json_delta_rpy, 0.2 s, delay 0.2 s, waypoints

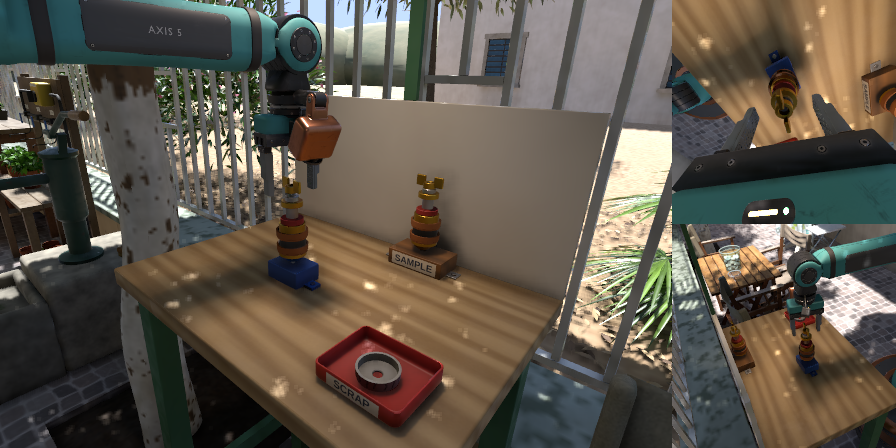R 603 123 183, 0 0 -100, 99 16 0, 75. Camera 369 -516 366, 42 84 -35, 90 -45 2

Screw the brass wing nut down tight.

{"arm": {"position": {"x": -10.6, "y": -22.7, "z": 12.5}}}
